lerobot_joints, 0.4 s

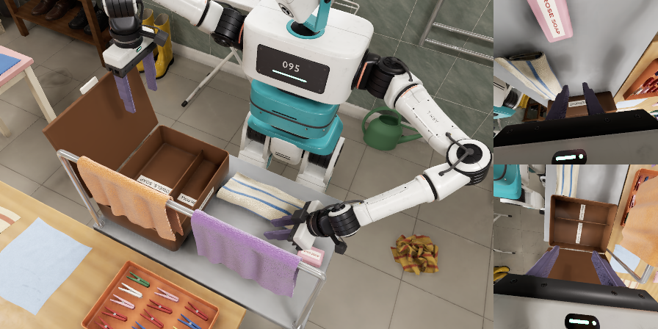R joints 144 54 -117 99 -58 105 -48, 401 -308 389, 0 -1 -100, 100 -1 0, 83. L joints 94 51 -119 102 -51 40 -68, 438 107 88, -2 -65 -76, 100 -4 0, 35. Torso joints 386. Base. Camera 950 232 1066, -56 -24 -79, -44 90 4
{"right_j1.pos": 144.0, "right_j2.pos": 54.1, "right_j3.pos": -116.8, "right_j4.pos": 98.5, "right_j5.pos": -58.4, "right_j6.pos": 104.7, "right_j7.pos": -48.3, "right_grip.pos": 65, "left_j1.pos": 94.2, "left_j2.pos": 50.9, "left_j3.pos": -119.0, "left_j4.pos": 102.0, "left_j5.pos": -51.2, "left_j6.pos": 39.8, "left_j7.pos": -67.9, "left_grip.pos": 27, "t1.pos": 385.8, "forward.pos": 0.0, "left.pos": 0.0, "turn_left.pos": 0.0}

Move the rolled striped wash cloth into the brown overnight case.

{"right_j1.pos": 139.1, "right_j2.pos": 50.3, "right_j3.pos": -116.0, "right_j4.pos": 109.3, "right_j5.pos": -57.7, "right_j6.pos": 93.6, "right_j7.pos": -36.5, "right_grip.pos": 65, "left_j1.pos": 102.4, "left_j2.pos": 50.2, "left_j3.pos": -125.4, "left_j4.pos": 104.8, "left_j5.pos": -58.9, "left_j6.pos": 42.3, "left_j7.pos": -57.7, "left_grip.pos": 35, "t1.pos": 387.6, "forward.pos": 0.0, "left.pos": 0.0, "turn_left.pos": 0.0}
